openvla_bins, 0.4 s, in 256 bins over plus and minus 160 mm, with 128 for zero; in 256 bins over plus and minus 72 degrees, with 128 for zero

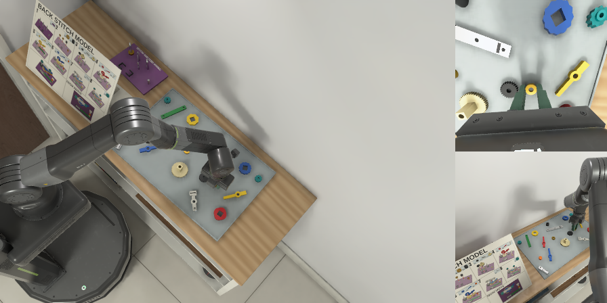R -46 117 1573, -11 37 92, 81 57 -13, 22. Base. Camera 2376, 11 -37 -92

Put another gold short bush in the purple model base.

119 87 96 128 128 130 0 128 128 128
